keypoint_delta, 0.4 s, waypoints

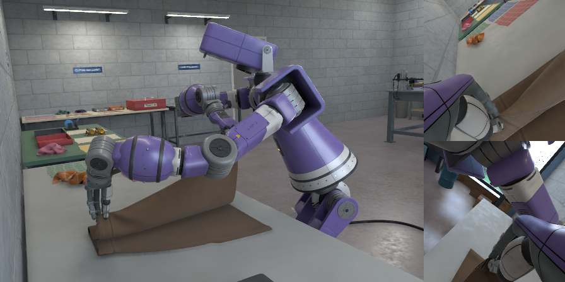R 58 240 1109, 7 99 -12, 48 -14 -87, 0, tips 15 46 121, 18 59 125, 4 56 124, -12 53 122. L -323 367 925, -4 100 -2, 48 0 -88, 0, tips 18 -42 123, 19 -58 126, 3 -54 125, -12 -49 122. Base. Camera 1257, -1 18 98, 100 5 0

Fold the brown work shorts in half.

R509531473502499494502497494t504523488i502479491m501491496r500500500 L505508494498500500498500500t501472485i500524490m501509495r500499500 B500501500
